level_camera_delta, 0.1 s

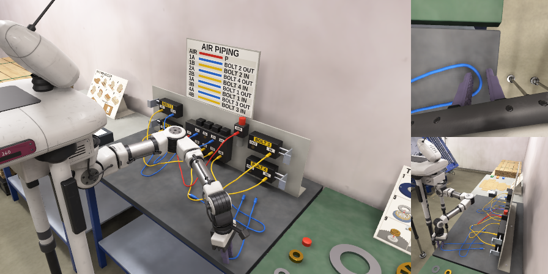R 109 841 734, 18 98 -8, -43 0 -90, 25. Base. Camera 1705, 2 46 89, 100 -4 0

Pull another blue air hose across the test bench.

R500503500500500500475 B500500500
